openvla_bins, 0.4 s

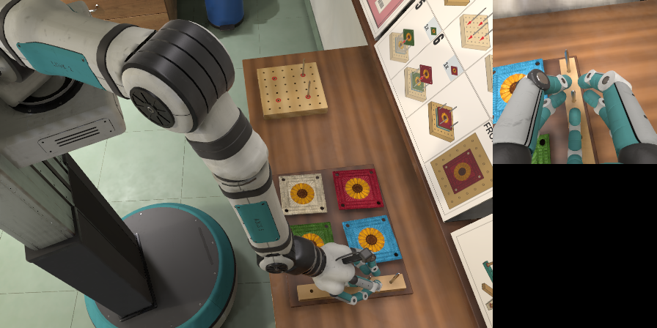R 259 246 853, 82 35 45, -51 82 28, 37, tips 0 -20 147, 19 -6 147, 12 16 147, -23 31 147, -20 -6 147. Camera 1755, -6 -52 -85

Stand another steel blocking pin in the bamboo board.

127 129 131 128 128 128 59 128 128 128 128 128 128 128 128 128 128 128 128 128 128 128
